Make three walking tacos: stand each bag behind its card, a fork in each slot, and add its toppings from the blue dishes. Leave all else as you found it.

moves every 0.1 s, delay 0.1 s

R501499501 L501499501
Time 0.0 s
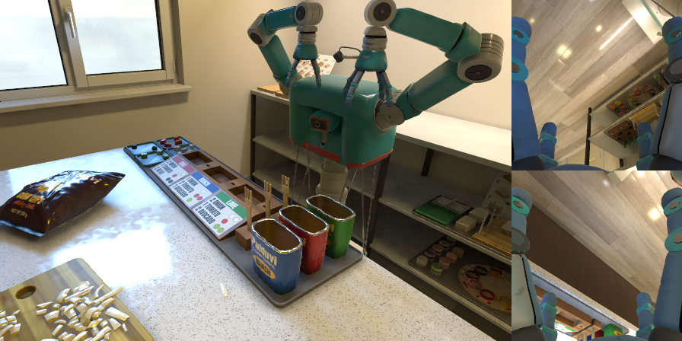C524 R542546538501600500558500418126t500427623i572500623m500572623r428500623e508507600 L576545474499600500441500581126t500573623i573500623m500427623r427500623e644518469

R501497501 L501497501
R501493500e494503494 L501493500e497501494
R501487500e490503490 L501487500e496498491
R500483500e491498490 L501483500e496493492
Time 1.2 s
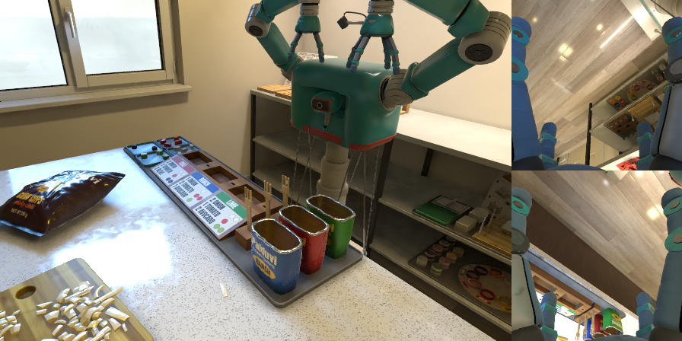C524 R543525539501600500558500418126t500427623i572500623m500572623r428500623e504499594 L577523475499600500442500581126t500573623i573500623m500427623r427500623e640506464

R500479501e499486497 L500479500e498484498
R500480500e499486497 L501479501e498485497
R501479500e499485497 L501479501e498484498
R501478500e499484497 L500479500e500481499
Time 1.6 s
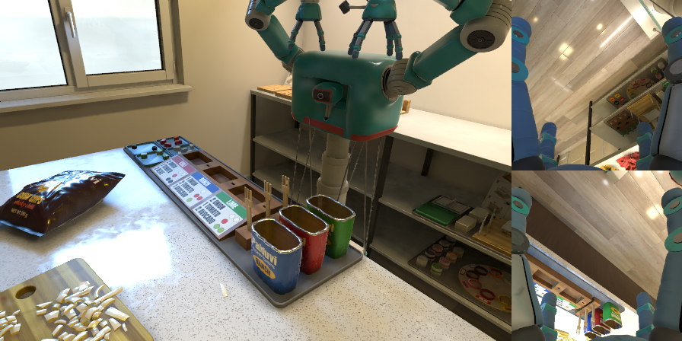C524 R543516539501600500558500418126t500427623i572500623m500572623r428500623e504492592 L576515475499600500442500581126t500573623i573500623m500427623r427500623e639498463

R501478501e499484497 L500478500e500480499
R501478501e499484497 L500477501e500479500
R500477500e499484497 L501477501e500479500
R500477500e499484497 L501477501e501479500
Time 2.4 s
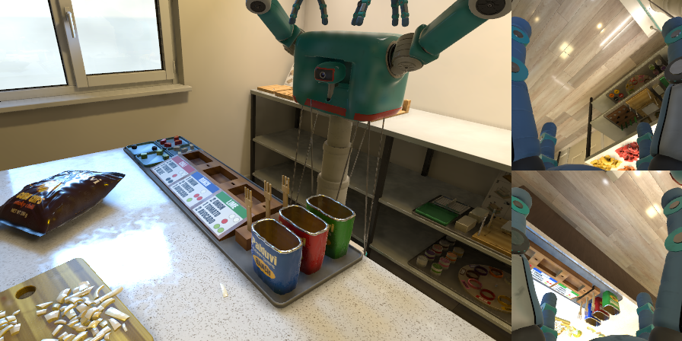C524 R542497539501600500558500418126t500427623i572500623m500572623r428500623e504478589 L576496475499600500442500581126t500573623i573500623m500427623r427500623e639480463

R501490500e498490499 L501490500e503488500
R501495501 L501495500
hold
hold
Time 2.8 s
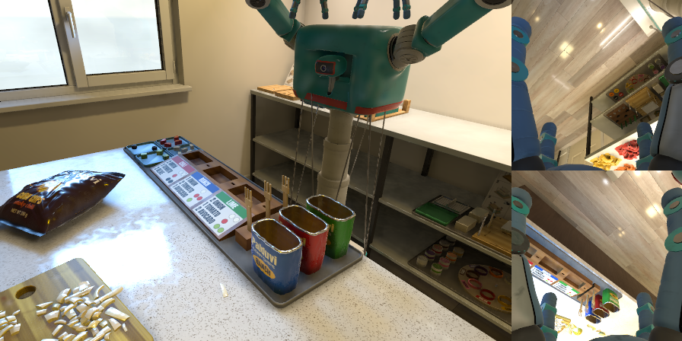C524 R542494539501600500558500418126t500427623i572500623m500572623r428500623e503474589 L576493474499600500441500581126t500573623i573500623m500427623r427500623e639474463

R501498500499500500500
R501498501
R501498501
B501500504
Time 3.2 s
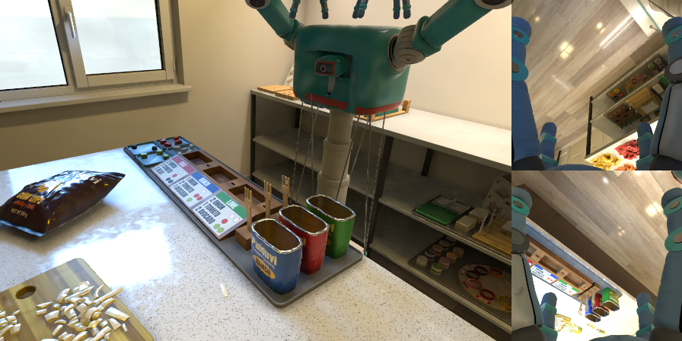C524 R542494538501600500558499418126t500427623i572500623m500572623r428500623e503474589 L576493474499600500442500581126t500573623i573500623m500427623r427500623e639475463

B503500512
B505500523
B508501534
B510502541
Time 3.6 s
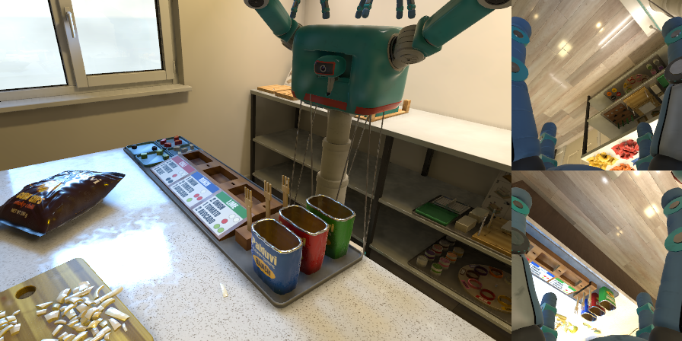C524 R543494536501600500561499421126t500427623i572500623m500572623r428500623e502474586 L580493473499600500438500578126t500573623i573500623m500427623r427500623e642474464

R500499499 B512503548
L500499499 B514504554
L501499500500499500500 B516506558
B517508558
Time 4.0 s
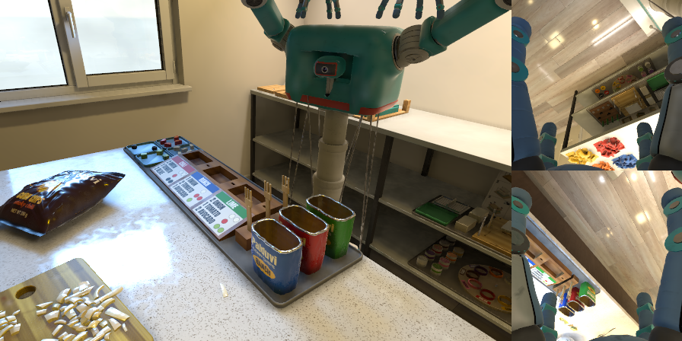C524 R548494525501600500574499433126t500427623i572500623m500572623r428500623e499474569 L595493470499600500425500566126t500573623i573500623m500427623r427500623e657475471

B518510556
B519512558
R501499500 B520514559
L501499500 B521516560
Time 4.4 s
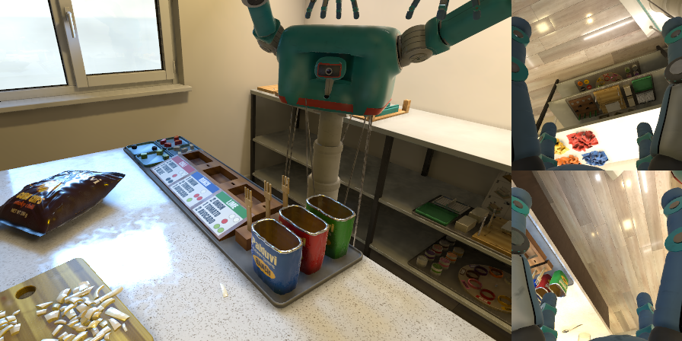C524 R557494512501600500588499452126t500427623i572500623m500572623r428500623e499474544 L615493470500600499412500547126t500573623i573500623m500427623r427500623e675475484

B521518559
B522520558
B523522556
R500499499 B522523554
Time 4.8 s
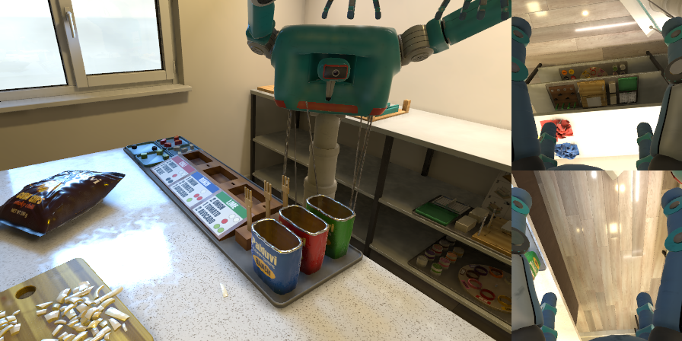C524 R568494501501600500596499473126t500427623i572500623m500572623r428500623e504474518 L635493474500600499403500525126t500573623i573500623m500427623r427500623e690475502

B521525549
B519527542
B517529535
B514530529
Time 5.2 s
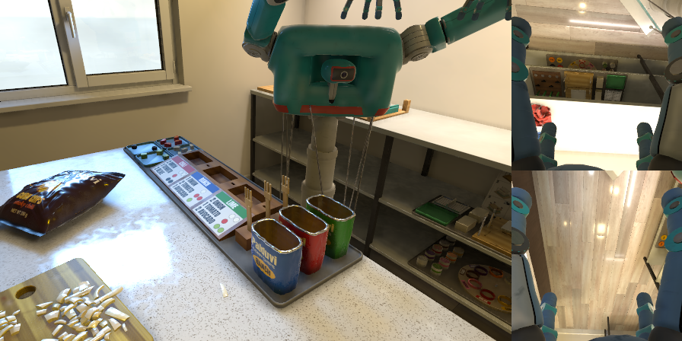C524 R579494493501600500600499493126t500427623i572500623m500572623r428500623e514474496 L650493479500600499400500505126t500573623i573500623m500427623r427500623e699475519

L500498500 B512532521
B509533511
B507534501
L499499500 B504535492
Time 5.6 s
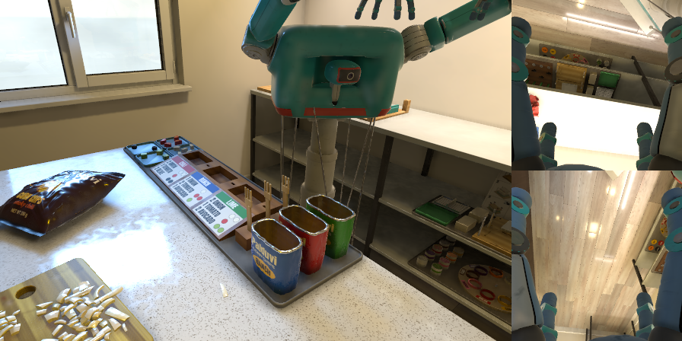C524 R586494488501600500600499505126t500427623i572500623m500572623r428500623e522474483 L659493482500600499400500493126t500573623i573500623m500427623r427500623e702475529

L499499501500501500500
B500536482
B501534485
B504534475
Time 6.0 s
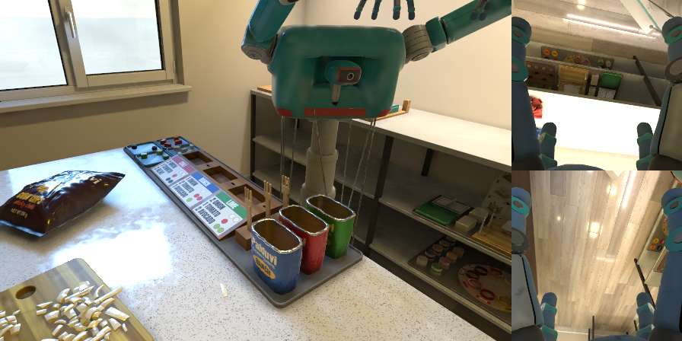C524 R585494487501600500600499503126t500427623i572500623m500572623r428500623e521474482 L657493479500600499400500497126t500573623i573500623m500427623r427500623e702475525

R500499499 B506534460
B508533441
B509532428
L498498500 B511530420
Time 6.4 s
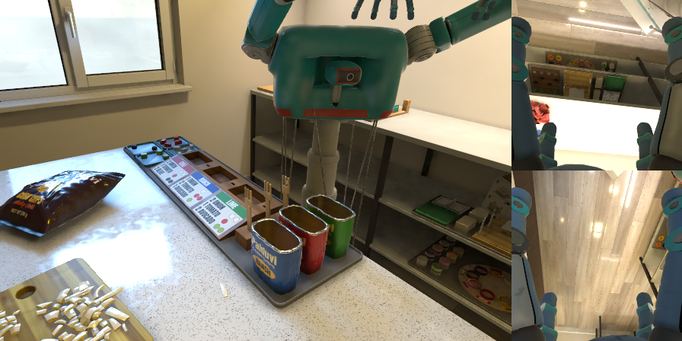C524 R581494483501600500600499497126t500427623i572500623m500572623r428500623e518474481 L653493471500600499400500503126t500573623i573500623m500427623r427500623e701475516

R500499500 L499499499 B512528412
B514527404
R498499500 B516524399
B517522395
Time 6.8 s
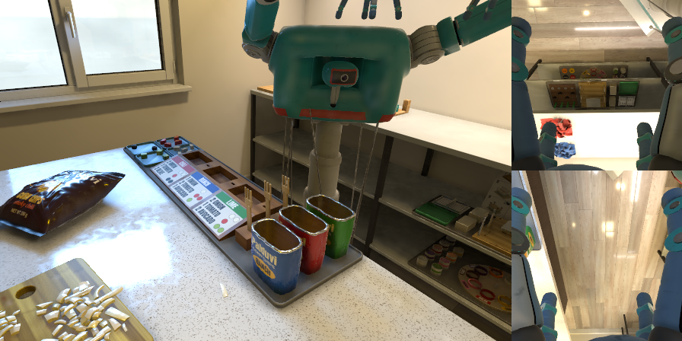C524 R569494477501600500598499479126t500427623i572500623m500572623r428500623e507474486 L637493452500600499402500520126t500573623i573500623m500427623r427500623e693474490

B517519392
L500499500 B519516391
L499499500 B520513391
B521510389
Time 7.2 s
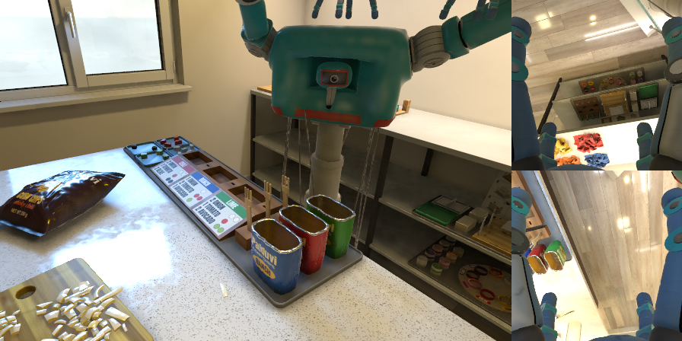C524 R552494472501600500590499457126t500427623i572500623m500572623r428500623e494474496 L613493433499600499409500542126t500573623i573500623m500427623r427500623e676474457

B521508389
B522505396
B522502404
B522500411
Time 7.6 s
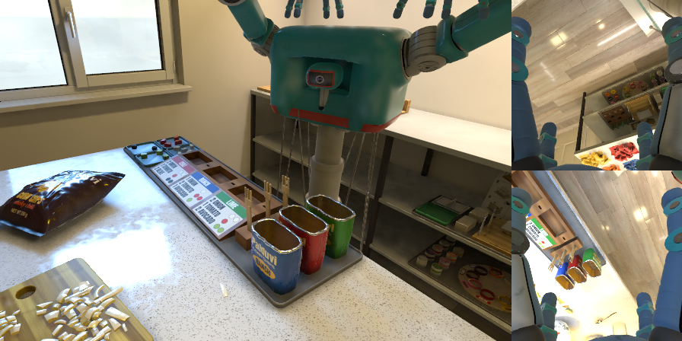C524 R532494472501600500576499435126t500427623i572500623m500572623r428500623e483474510 L580493418499600500424500565126t500573623i573500623m500427623r427500623e648474425

B520497419
L500498501 B519495428
B517493440
L501499501 B515491455
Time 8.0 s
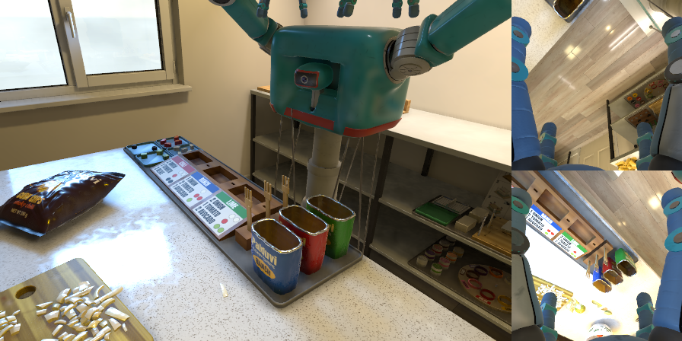C524 R515494475501600500558499419126t500427623i572500623m500572623r428500623e475474524 L548493411499600500441500581126t500573623i573500623m500427623r427500623e615474402

B512489467
L502499500 B510487477
B507486485
R503498500 L503498501 B505485492
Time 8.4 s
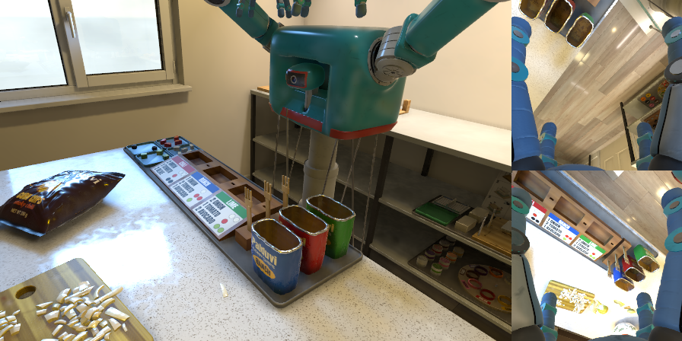C524 R505494478501600500548499412126t500427623i572500623m500572623r428500623e472474532 L531493410500600500451500587126t500573623i573500623m500427623r427500623e594474392

R504498501 B503485495
hold
hold
hold
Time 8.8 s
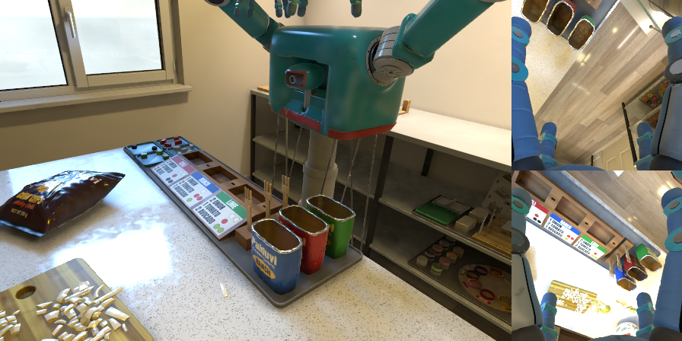C524 R505494478501600500547499412126t500427623i572500623m500572623r428500623e471474533 L530493410499600500452500588126t500573623i573500623m500427623r427500623e591474390

hold
hold
hold
B500500500
